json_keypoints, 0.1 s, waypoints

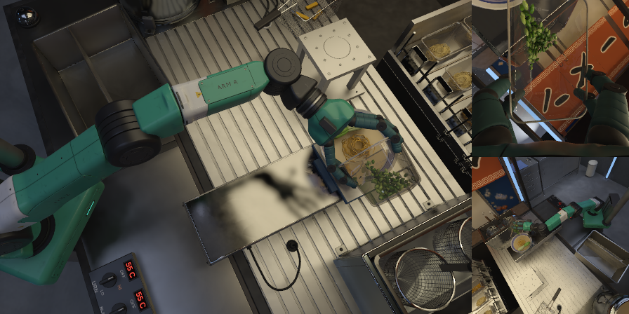R 764 362 398, 91 -33 -25, 41 63 66, 95, tips 18 -54 146, 18 57 147, -18 48 145, -18 -54 146. Camera 575 75 991, -10 32 -94, 94 34 1
{"arm": {"points": [654.6, 402.1, 428.1, 739.9, 325.7, 360.1, 787.5, 398.3, 436.2], "thumb": [18.4, -54.2, 146.4], "index": [18.4, 57.2, 147.1], "middle": [-18.4, 48.4, 145.1], "ring": [-18.4, -54.3, 146.5]}}

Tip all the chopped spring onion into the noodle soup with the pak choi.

{"arm": {"points": [645.8, 415.5, 418.1, 738.8, 339.6, 367.9, 774.9, 407.8, 432.9], "thumb": [18.4, -28.3, 145.7], "index": [18.4, 16.2, 144.2], "middle": [-18.4, 7.2, 139.9], "ring": [-18.4, -8.7, 139.6]}}
